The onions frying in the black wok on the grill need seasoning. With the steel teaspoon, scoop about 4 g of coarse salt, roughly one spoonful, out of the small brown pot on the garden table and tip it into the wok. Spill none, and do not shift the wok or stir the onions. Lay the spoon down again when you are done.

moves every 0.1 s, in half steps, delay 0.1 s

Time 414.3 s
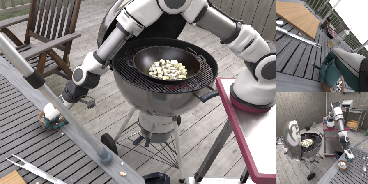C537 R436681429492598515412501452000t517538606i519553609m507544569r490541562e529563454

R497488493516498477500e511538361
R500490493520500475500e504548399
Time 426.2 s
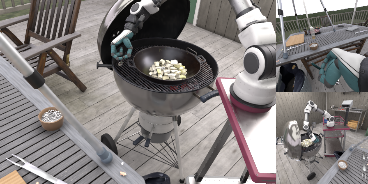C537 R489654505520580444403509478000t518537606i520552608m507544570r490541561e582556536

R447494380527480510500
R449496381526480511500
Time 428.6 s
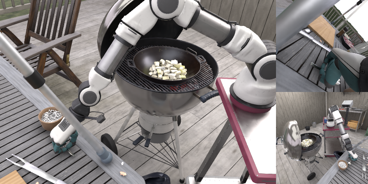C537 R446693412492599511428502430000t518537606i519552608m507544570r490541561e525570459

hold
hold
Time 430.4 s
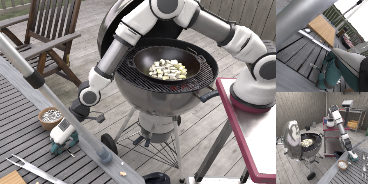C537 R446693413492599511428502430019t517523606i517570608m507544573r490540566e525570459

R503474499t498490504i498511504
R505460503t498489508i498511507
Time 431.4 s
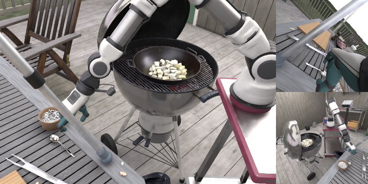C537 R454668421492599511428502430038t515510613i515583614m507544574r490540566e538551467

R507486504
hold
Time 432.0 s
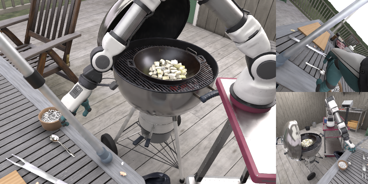C537 R456665422492599511428502430038t515510613i515583614m507544574r490540566e541548469

hold
hold
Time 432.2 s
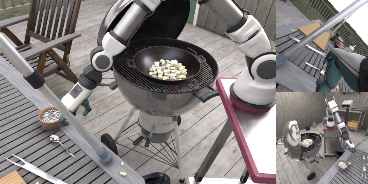C537 R456665422492599511428502430038t515510613i515583614m507544574r490540566e541548469

hold
hold
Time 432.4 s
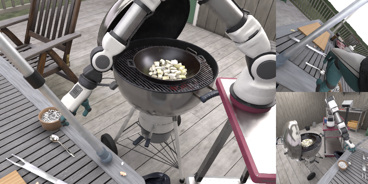C537 R456665422492599511428502430038t515510613i515583614m507544574r490540566e541548469

hold
hold
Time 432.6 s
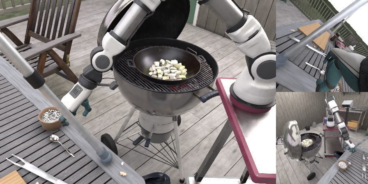C537 R456665422492599511428502430038t515510613i515583614m507544574r490540566e541548469

hold
hold
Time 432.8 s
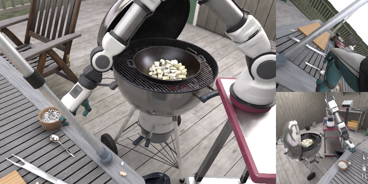C537 R456665422492599511428502430038t515510613i515583614m507544574r490540566e541548469

hold
hold
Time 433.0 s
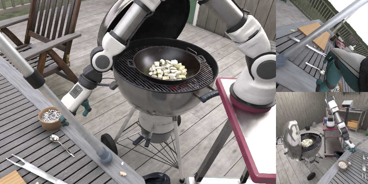C537 R456665422492599511428502430038t515510613i515583614m507544574r490540566e541548469

hold
hold
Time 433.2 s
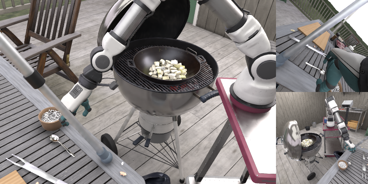C537 R456665422492599511428502430038t515510613i515583614m507544574r490540566e541548469

done
